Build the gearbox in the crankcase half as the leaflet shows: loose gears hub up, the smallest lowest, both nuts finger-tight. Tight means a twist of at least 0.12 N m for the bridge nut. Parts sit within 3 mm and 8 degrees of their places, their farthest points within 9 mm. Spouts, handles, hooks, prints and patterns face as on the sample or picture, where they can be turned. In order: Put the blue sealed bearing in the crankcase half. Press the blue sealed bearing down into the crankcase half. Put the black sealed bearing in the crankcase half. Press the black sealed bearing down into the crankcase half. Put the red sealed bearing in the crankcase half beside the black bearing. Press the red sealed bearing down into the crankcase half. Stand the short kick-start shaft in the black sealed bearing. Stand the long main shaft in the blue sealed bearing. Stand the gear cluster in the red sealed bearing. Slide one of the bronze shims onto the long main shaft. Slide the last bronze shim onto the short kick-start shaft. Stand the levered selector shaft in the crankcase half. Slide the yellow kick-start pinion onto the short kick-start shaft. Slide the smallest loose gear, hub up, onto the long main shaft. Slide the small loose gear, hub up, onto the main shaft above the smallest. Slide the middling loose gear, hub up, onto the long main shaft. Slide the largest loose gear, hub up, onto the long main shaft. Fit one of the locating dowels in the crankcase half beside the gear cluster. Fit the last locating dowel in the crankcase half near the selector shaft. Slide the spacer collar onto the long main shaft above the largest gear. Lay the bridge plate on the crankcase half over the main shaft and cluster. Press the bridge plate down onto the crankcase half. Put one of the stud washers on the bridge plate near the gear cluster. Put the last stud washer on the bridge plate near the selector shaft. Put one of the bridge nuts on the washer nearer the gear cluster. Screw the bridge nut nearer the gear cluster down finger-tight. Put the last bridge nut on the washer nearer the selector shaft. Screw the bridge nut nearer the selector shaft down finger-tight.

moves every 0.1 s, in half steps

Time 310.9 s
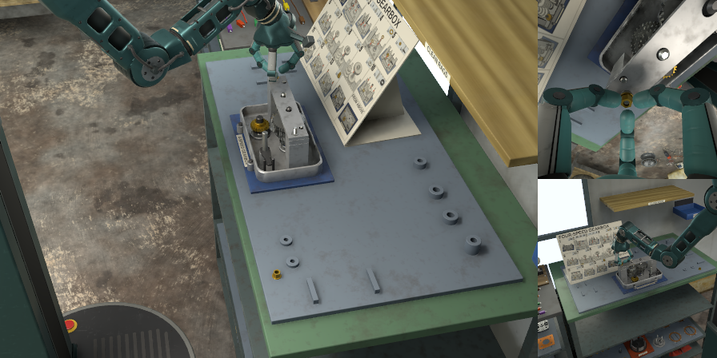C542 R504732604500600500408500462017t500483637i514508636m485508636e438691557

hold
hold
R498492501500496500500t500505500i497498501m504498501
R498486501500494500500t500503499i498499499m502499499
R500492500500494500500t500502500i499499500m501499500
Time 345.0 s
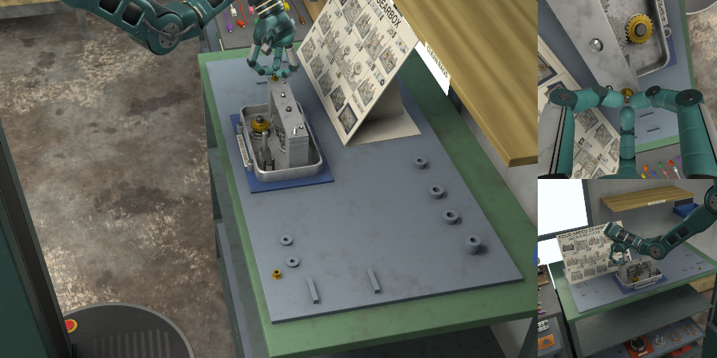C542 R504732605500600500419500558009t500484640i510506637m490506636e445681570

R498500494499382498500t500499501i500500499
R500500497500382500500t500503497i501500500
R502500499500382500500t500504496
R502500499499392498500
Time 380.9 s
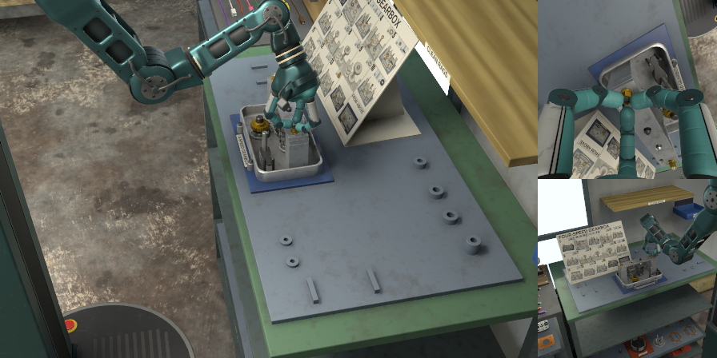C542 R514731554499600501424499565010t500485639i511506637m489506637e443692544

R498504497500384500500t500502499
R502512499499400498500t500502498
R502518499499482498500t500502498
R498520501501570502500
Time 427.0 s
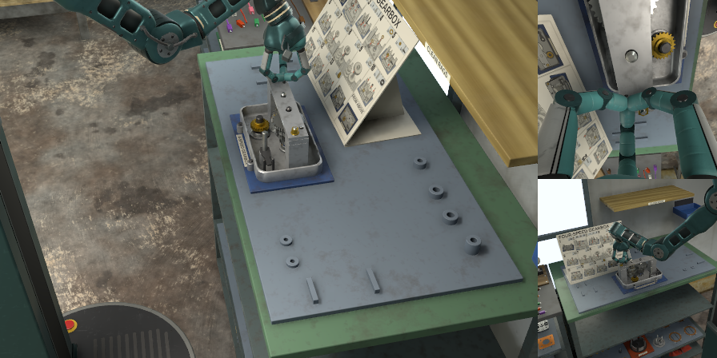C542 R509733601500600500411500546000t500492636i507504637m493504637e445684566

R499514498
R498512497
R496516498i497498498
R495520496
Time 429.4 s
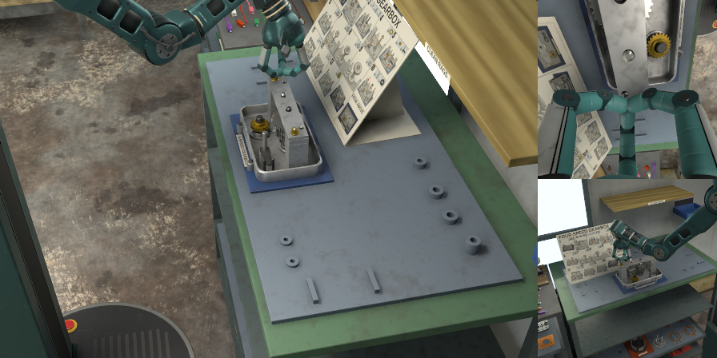C542 R508729601500600500411500546003t500489634i508505633m492505634e444684565

R482468488t500485503
R478466484t500494500
R475466483i502501500m498501500
R477468485t500501500
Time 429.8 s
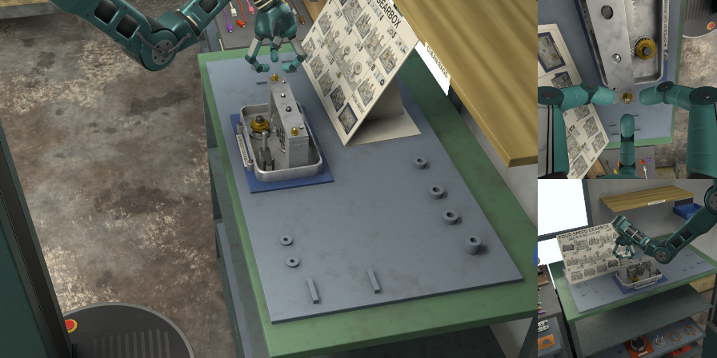C542 R504722598500600500411500546033t500475636i521512637m479512637e442686564

R481472487t500501500
R485476489
R489480491
R490484493t500501500i499499500m501499500
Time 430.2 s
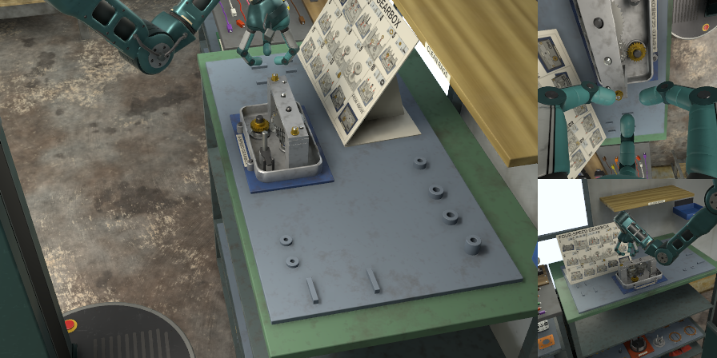C542 R500717595500600500411500546032t500476636i521512636m479512637e440688563

R494490495
R496496498
hold
hold
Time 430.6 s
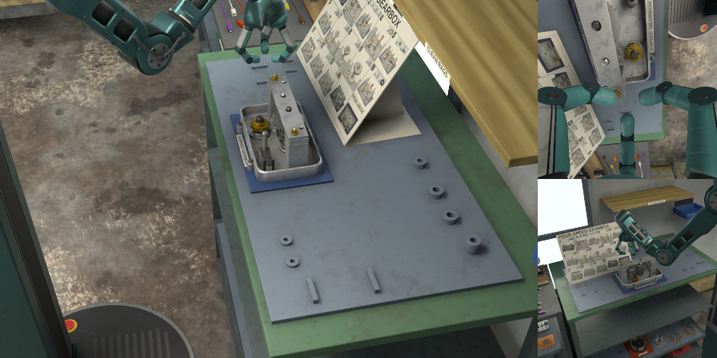C542 R499715594500600500411500546030t500477636i520512636m480512637e440688563

hold
hold
hold
hold
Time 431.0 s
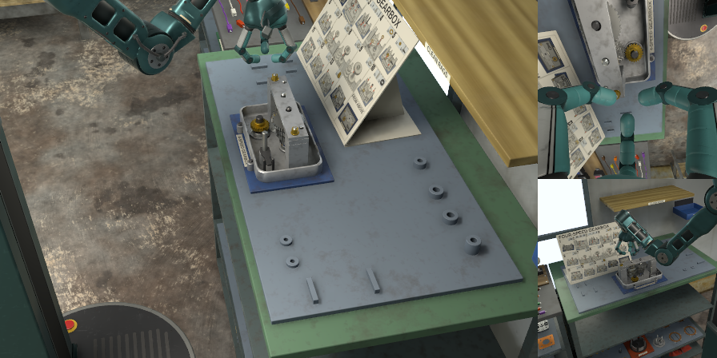C542 R499715594500600500411500546030t500477636i520512636m480512637e440688563

hold
hold
hold
hold
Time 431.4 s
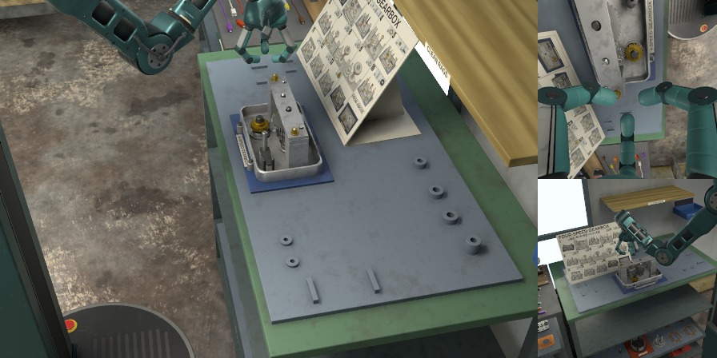C542 R499715594500600500411500546030t500477636i520512636m480512637e440688563

done
